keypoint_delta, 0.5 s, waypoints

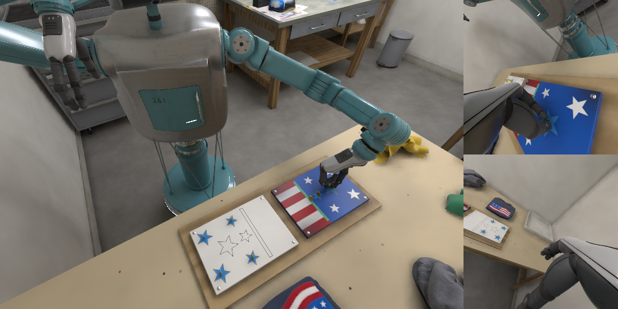R -320 261 433, 0 100 0, 12 0 -99, 96, tips 15 -12 123, 21 106 124, 4 106 125. L 287 577 383, 9 98 -17, 100 -8 5, 0, tips 15 -34 124, 16 -56 126, 6 -43 74. Camera 615, -2 75 66, 100 2 0

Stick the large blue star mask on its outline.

R501500500t500500500 L501495500501499501501499501t501491497i502510496m500500495
